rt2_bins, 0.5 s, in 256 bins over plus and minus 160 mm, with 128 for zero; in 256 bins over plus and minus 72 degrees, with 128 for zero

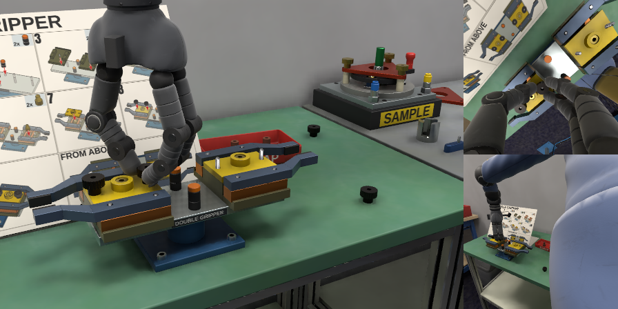R 659 165 120, 0 -1 -100, -91 -42 0, 13, tips 0 -18 177, 15 17 178, -15 16 178. Camera 179 495 362, 66 -65 -38, -70 -71 0

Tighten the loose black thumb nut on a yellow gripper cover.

0 129 126 129 129 128 70 255 128 132 126 128 125 126 128 124 125
